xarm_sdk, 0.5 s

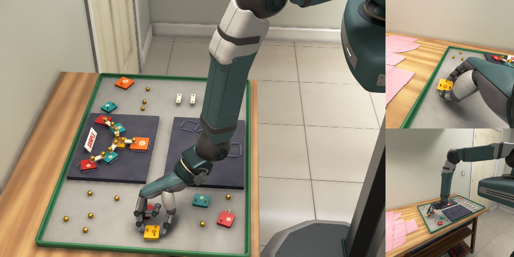R 558 341 23, 7 58 -81, 99 -11 0, 17, tips 15 24 124, 15 70 126, 6 43 68. Base. Camera 392 1045 945, 8 -75 -66, -100 -10 -1
arm.set_servo_cartesian([558.3, 341.1, 22.6, 179.9, -35.5, 83.5])
arm.set_gripper_position(154)
arm.move_thumb(15.3, 24.3, 124.3)
arm.move_index(14.9, 70.0, 125.6)
arm.move_middle(6.5, 43.4, 68.4)
base.move(0.0, 0.0, 0.0)

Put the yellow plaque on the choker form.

arm.set_servo_cartesian([553.4, 327.0, 65.3, 182.5, -15.2, 99.9])
arm.set_gripper_position(25)
arm.move_thumb(15.7, 30.4, 123.4)
arm.move_index(15.1, 63.9, 124.5)
arm.move_middle(6.5, 43.9, 65.9)
